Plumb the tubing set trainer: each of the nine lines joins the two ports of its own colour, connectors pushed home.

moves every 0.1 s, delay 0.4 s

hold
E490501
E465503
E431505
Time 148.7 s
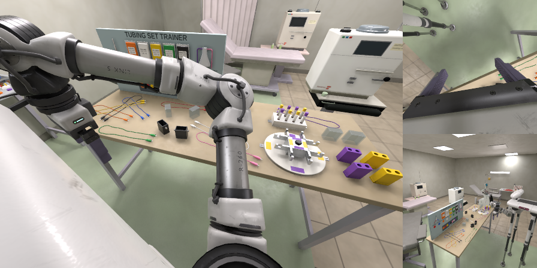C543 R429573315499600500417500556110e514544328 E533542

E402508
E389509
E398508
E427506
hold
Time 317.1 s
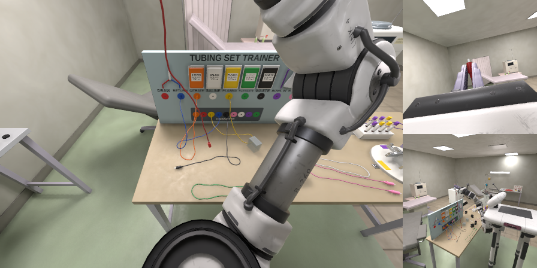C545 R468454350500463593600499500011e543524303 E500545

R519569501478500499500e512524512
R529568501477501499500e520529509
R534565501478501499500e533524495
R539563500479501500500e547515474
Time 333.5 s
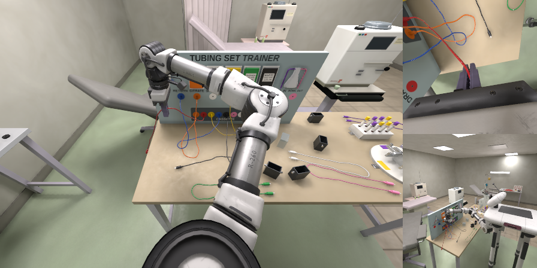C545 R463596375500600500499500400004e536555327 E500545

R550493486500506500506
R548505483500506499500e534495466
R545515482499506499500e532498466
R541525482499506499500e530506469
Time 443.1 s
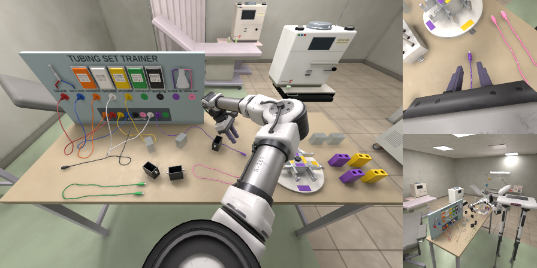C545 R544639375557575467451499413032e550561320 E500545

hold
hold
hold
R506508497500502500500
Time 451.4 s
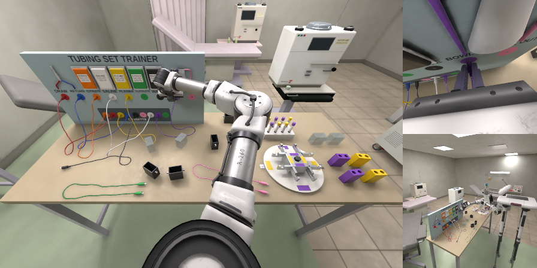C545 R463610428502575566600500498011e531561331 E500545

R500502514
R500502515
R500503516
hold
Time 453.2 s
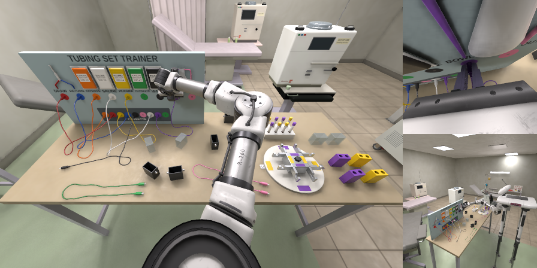C545 R464610429501574567600500498011e532561331 E500545

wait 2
R500499499
hold
R503496494
R509488484
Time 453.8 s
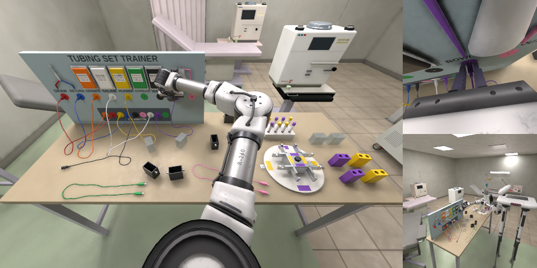C545 R464610429501574567600500498032e532561331 E500545

R521489473496499499500
R537501464490499499500
R549517460483498498500
R554525459478497498500
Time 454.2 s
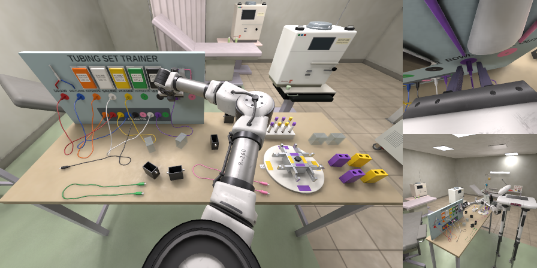C545 R464609427501574567600500498032e533560330 E500545

R554528459474496498500
R555529459473496499500
R554530460473496499500
R554532460473496499500
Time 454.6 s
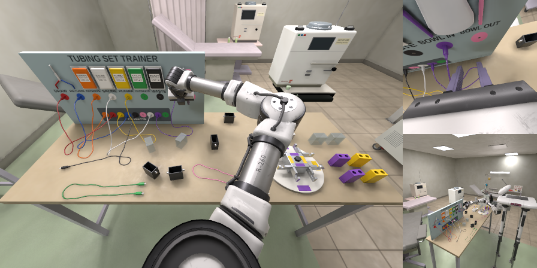C545 R479610413501583555600498500032e545557323 E500545

R549533464476497500500
R542535470481498500500
R529533479488498500500
R515530489
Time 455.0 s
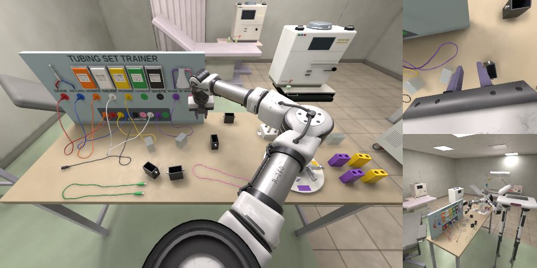C545 R501621397501597523600498507032e557561314 E500545

R505521496
hold
R500502500
hold
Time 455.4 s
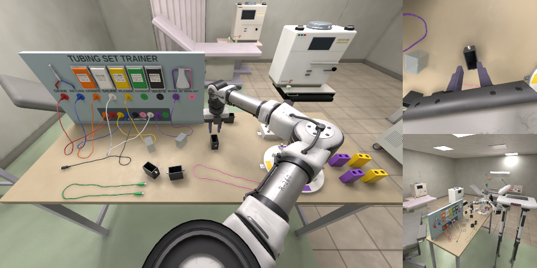C545 R516636386500600500599500510032e564568309 E500545

hold
hold
R500500500500500500540
hold
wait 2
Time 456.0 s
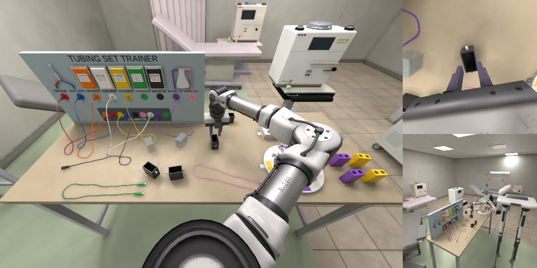C545 R516639385500600500599500510032e564569309 E500545

hold
hold
hold
hold
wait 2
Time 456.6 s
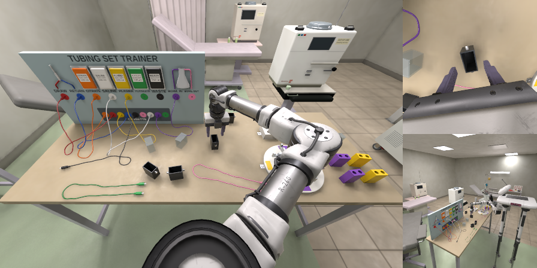C545 R516639385500600500599500510069e564569309 E500545

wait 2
R500503500
R500509501
R500516501
R501521501
R501522500
R500520501
R500516501
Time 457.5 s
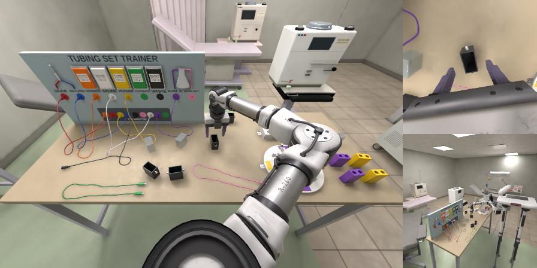C545 R516640385500600500599500510072e564570310 E500545

R500512501
R500507500
hold
R500501500
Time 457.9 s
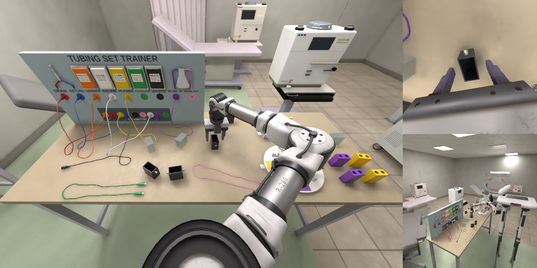C545 R516648386500600500599500510072e564574310 E500545

hold
hold
R500500500500500500495
hold
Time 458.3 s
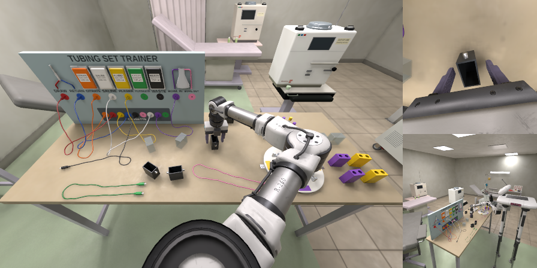C545 R516652386500600500599500510072e564576311 E500545

hold
R500500500500500500495
hold
R500500500500500500495
hold
R500500500500500500495
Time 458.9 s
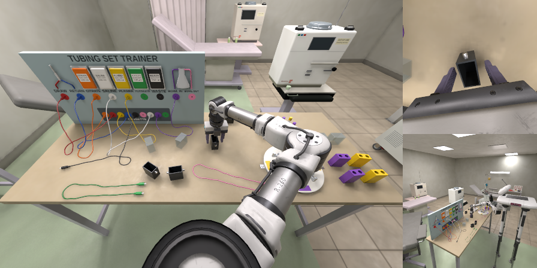C545 R516652386500600500599500510067e564576311 E500545

hold
R500500500500500500495
hold
R500500500500500500495
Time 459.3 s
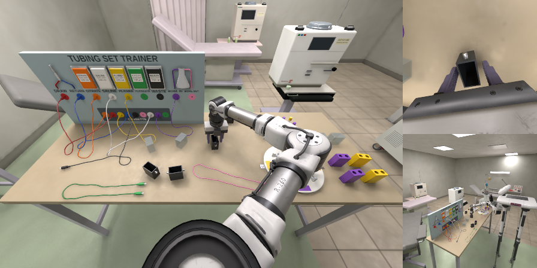C545 R516652386500600500599500510057e564576311 E500545

hold
R500500500500500500495
hold
R500500500500500500495
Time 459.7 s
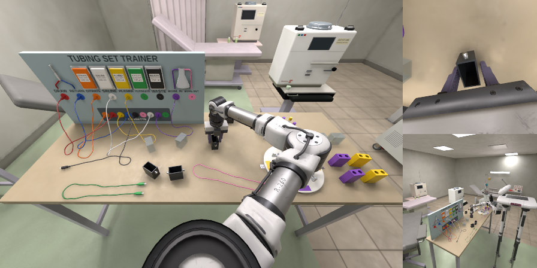C545 R516652386500600500599500510047e564576311 E500545

hold
hold
hold
R500500500500500500495
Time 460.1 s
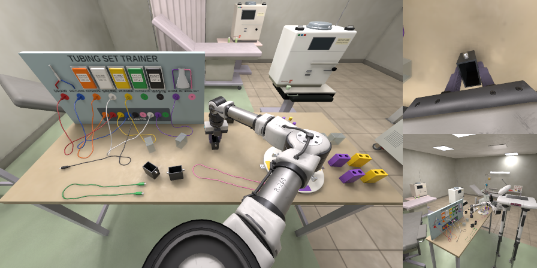C545 R516652386500600500599500510037e564576311 E500545

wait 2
R502494498500501500500
R504490497500504500500
R504490497500510500500
R503495497500516500500
R503498498500520500500
R503500498500521500500
R503500498500521500500
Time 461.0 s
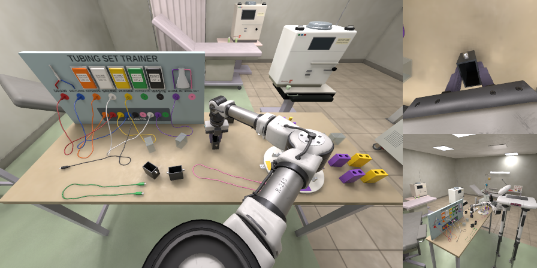C545 R517650385500600500600500508036e565575310 E500545

R503501498500520500500
R503501499500518500500
R503502498500515500500
R503505498500509500500
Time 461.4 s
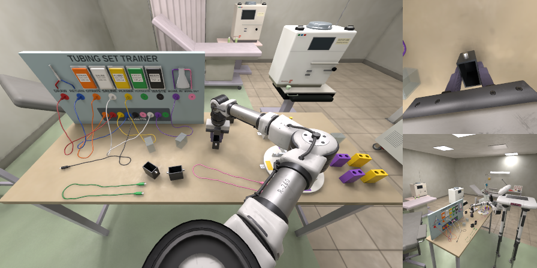C545 R518649384500600500599500483036e566574309 E500545

R502508498
R501507499
hold
R500500500
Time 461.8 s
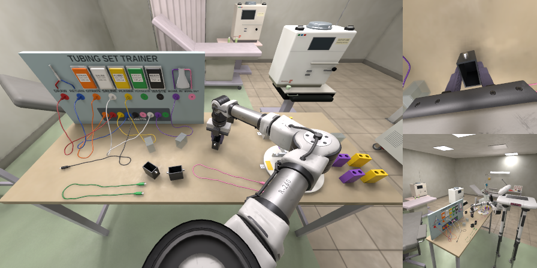C545 R520650383500600500590500457036e566573308 E500545

hold
hold
R500500500500500500536
hold
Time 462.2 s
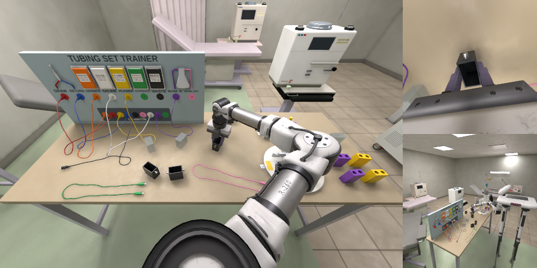C545 R520652383500600500590500456036e567574308 E500545

hold
hold
hold
hold
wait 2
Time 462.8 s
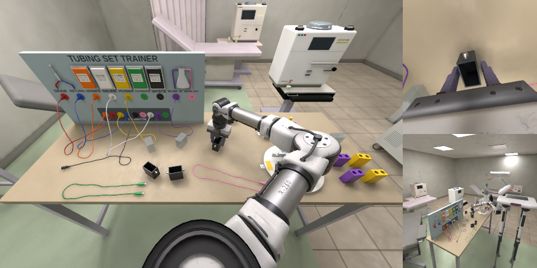C545 R520652383500600500590500456057e567574308 E500545

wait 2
R500497500
R500493500
R500484500
R500473500
R500468500
R500471500
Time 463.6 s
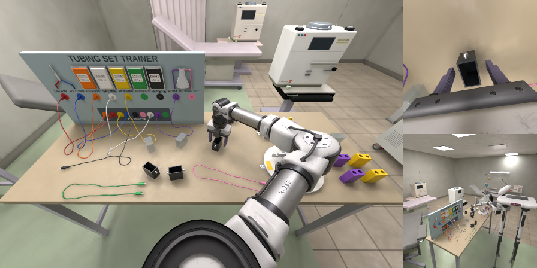C545 R520652383500600500590500456072e567574308 E500545

R500479499
R499484500
R499490500
R500495500
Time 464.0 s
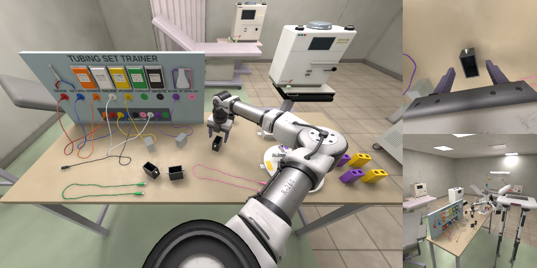C545 R520641383500600500590500456072e567568307 E500545

hold
R500500500
hold
R501500498500501500460
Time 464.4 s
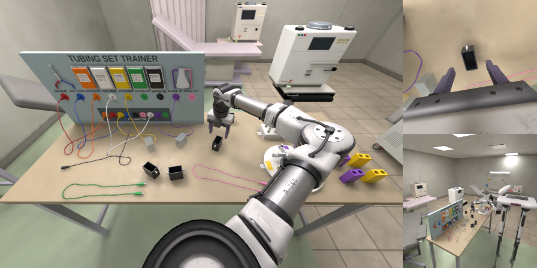C545 R520635383500600500590500456072e567566306 E500545

R509501489499505498500
R517501479498510495500
R523501471498518490500
R526502468499524487500e508485484
R528502466500528485500
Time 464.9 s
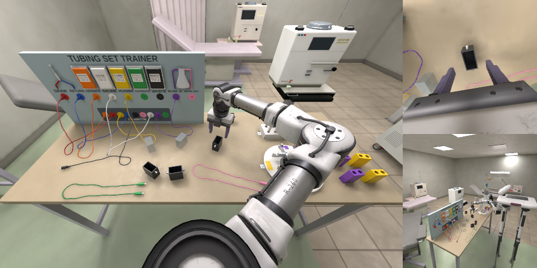C545 R520635383500600500590500456072e567566306 E500545

R528501466500529484500
R528501466502529484500
R528501466503528483500
R528501465505527483500
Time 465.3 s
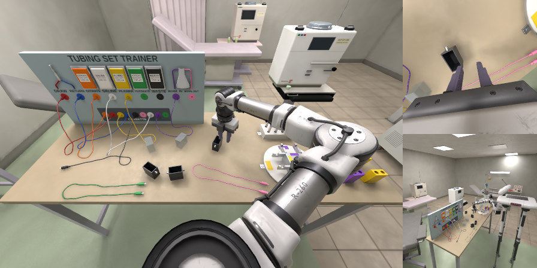C545 R528635373511599497577489437032e570561300 E500545

R527500465506527482500e505495487
R527501466507526482500e510506486
R527502467508526482500
R527504467510525481500
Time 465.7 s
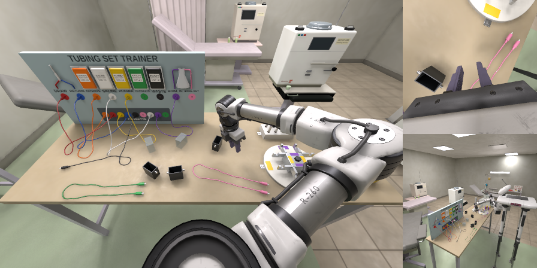C545 R539636359531595491543478412032e572553294 E500545

R526505467511524481500
R525510468510519484500
R523515472508514487500
R514520482505508493500
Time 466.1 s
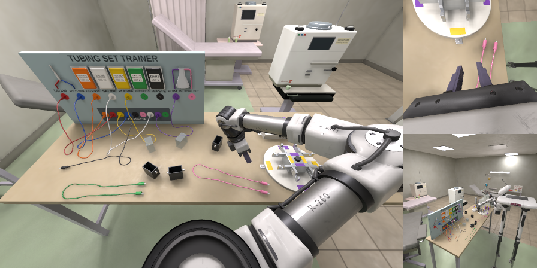C545 R552636344551585484498483401032e575551287 E500545

R506520492
R501514498
R500506500
hold
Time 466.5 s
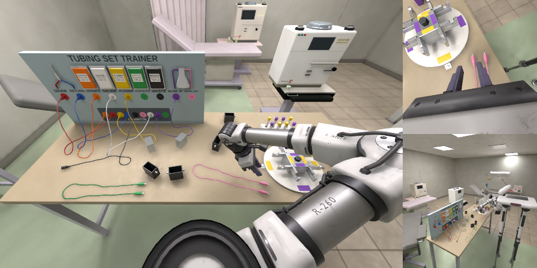C545 R560640333563576481473498404032e576551284 E500545

hold
hold
R500500500500500500489
hold
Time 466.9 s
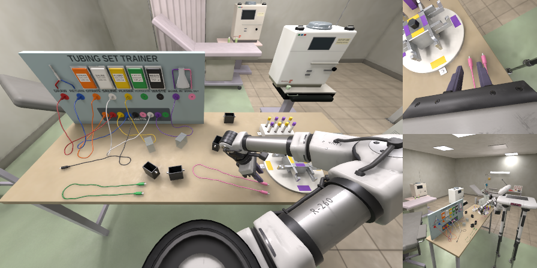C545 R562646330564575481471500404032e577554285 E500545

hold
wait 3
R504504499
R510511498
R515519497499501499500
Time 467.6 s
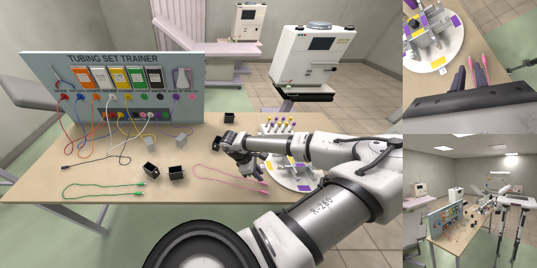C545 R562646330564575481471500404021e577554285 E500545

R516525497
R511525497
R506521498
R502513499
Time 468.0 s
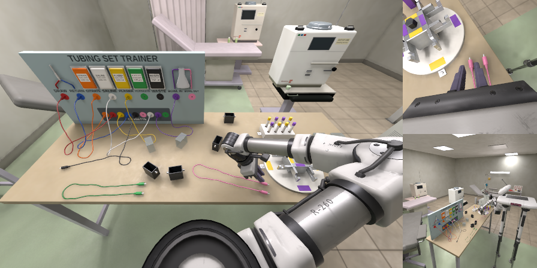C545 R565650330564574480470500405021e578556284 E500545

R500506501
hold
hold
hold
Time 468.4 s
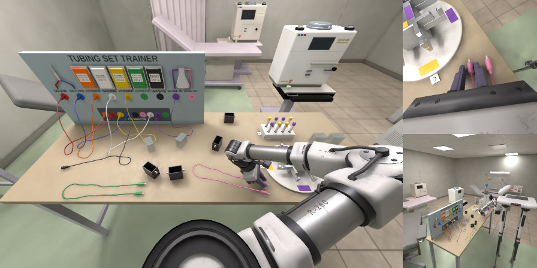C545 R568658329564574479470500405021e579561285 E500545

hold
R500502500500500501480
R500501501
hold
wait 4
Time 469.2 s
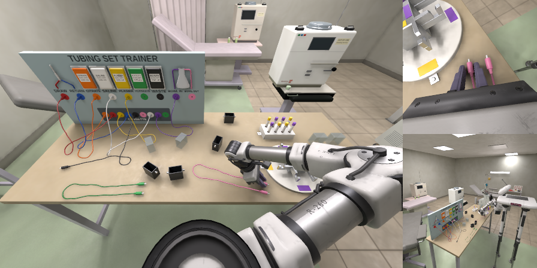C545 R568658329564574480470500405017e579562285 E500545

hold
R499486499
R499469499
R496451500499497502500
R492444500498493504500e498465475
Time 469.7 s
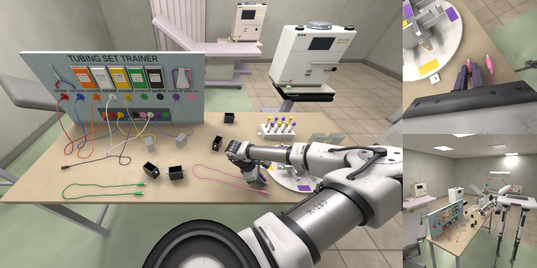C545 R568658329564574480470500405012e579562285 E500545

R484440502498487507500e502475468
R477442504497482510500e504483466
R468445507497478511500e506495473
R461450510498477511500e502496484
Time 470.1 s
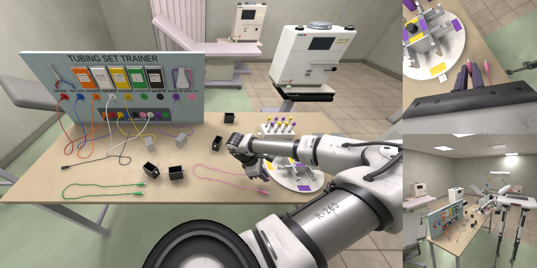C545 R567644329563575481473499404012e578554281 E500545

R454455513498476510500e498493496
R450459515499476509500
R447462517500475508500
R446465518500475507500
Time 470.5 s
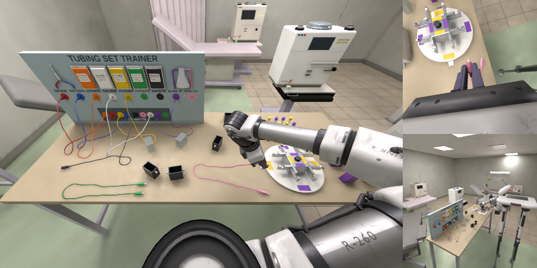C545 R555619332555584496502494400012e580546268 E500545

R445467521501475506500
R445470525502475505500
R446474532503475504500
R449480539504475503500
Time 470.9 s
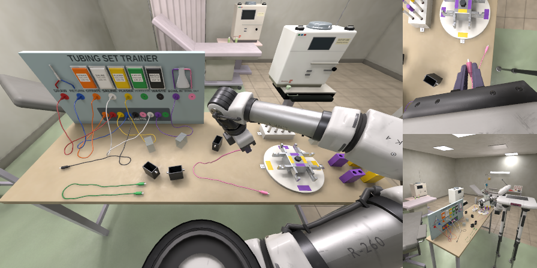C545 R534602338544589513536495407012e576541272 E500545

R454488548505474502500e487519545
R461497555506474501500e489530546
R468506561507475500500e489528539
R473512563508476499500e487521531
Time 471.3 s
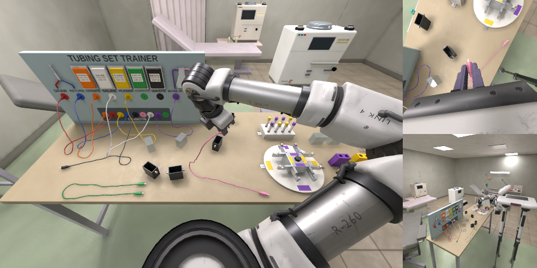C545 R513591351532590529566501425012e570539285 E500545

R475515563509476497500
R476517563510476496500
R476520562511476496500
R477522560511477495500
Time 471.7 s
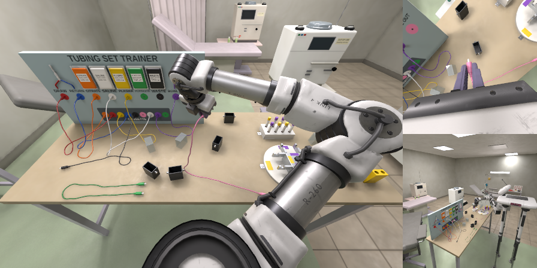C545 R499592374519587545588506453012e565549301 E500545

R482526555510481495500
R489527550508485496500
R496523544506491497500
R500516539
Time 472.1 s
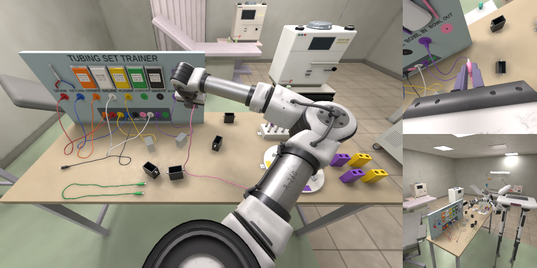C545 R490599395508581558598505480012e561555309 E500545

R501508531502499500500
R502504522
R502501512
R502501505500500500500
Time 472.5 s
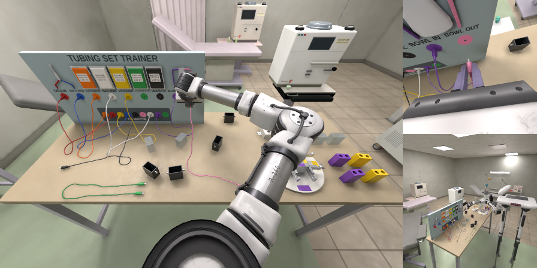C545 R485608415501574567600500499012e555563317 E500545

hold
R500500500
hold
hold
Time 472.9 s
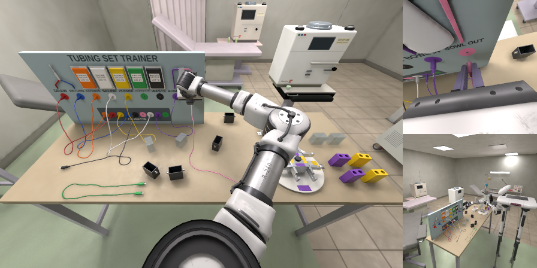C545 R486610422500574567600500499012e551566321 E500545

R500499504
R500499508
R500499509
R500500508
R500500506
R500500505
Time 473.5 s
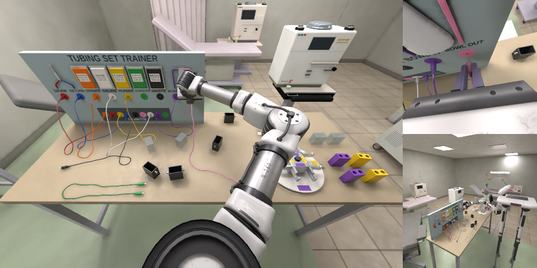C545 R486609424500574567600500499012e551566321 E500545

R500500505
R500500506
R500500507
R500501507
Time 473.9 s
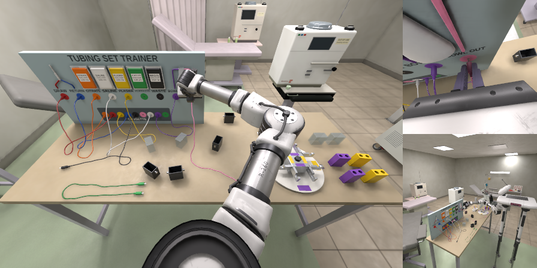C545 R486609427500574567600500499012e549567323 E500545

R500501508
hold
hold
hold
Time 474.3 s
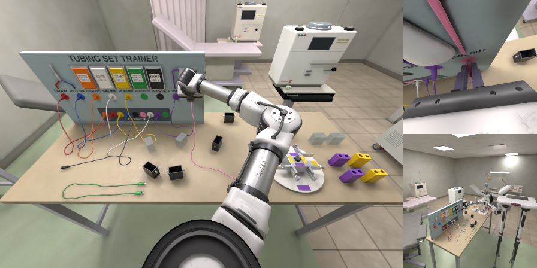C545 R486610428501575566600500499012e548567324 E500545

R500501509
R500501510
R500501512
R500501513
R500502513
R500502512
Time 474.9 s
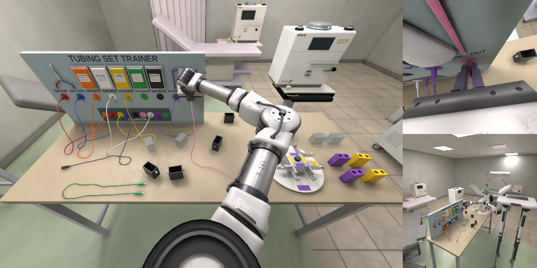C545 R486610428501575566600500499012e547567324 E500545

hold
hold
R500501508
R500500503
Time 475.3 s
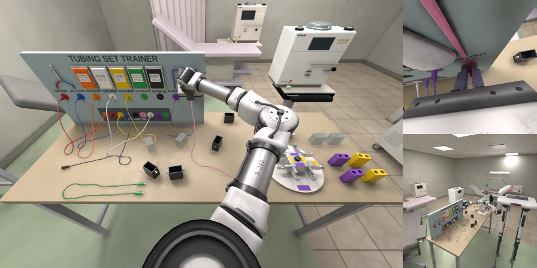C545 R486610430501576565600500499012e546567325 E500545

R500500500
R500500499
R500499498
hold
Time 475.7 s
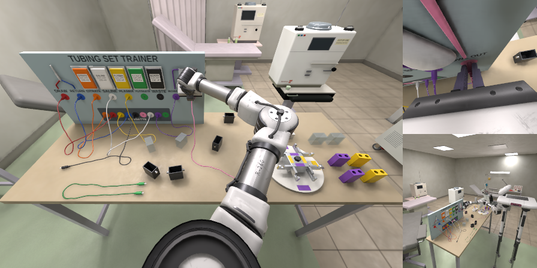C545 R486610429501575566600500499012e547567324 E500545

hold
R500499498500500500521
hold
hold
hold
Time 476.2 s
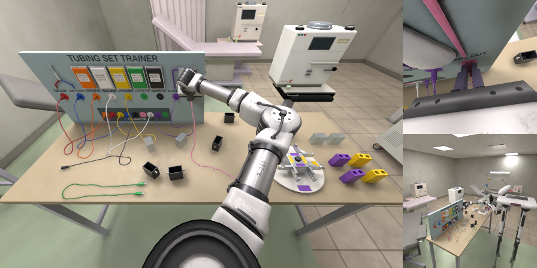C545 R486610429500574567600500499012e548567323 E500545

hold
hold
R501499499
R503492489
R508486476499501500500
